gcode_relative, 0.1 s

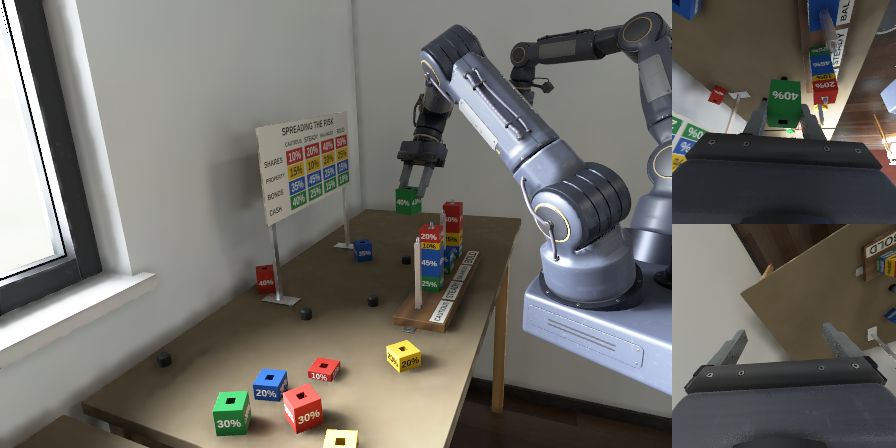R 578 -330 325, 17 2 -99, -11 99 0, 110. L 500 156 237, -11 49 -86, -98 -22 0, 44. Base. Camera -318 910 493, 80 -52 -29, -56 -83 -6

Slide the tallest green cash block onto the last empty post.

T2 G91 G1 X-9.0 Y6.6 Z3.5 A0.0 B-0.1 C-4.1 S33.3
